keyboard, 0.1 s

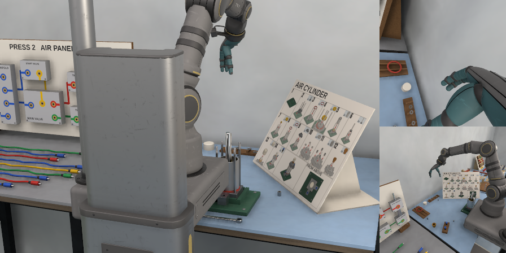R 111 314 1751, 2 100 -7, -19 7 98, 75, tips 12 -4 105, 18 83 106, 3 83 105. Base. Camera 1414, -1 27 96, 100 2 0

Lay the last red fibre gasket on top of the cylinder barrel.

> a23 f4 w16 i1 q6
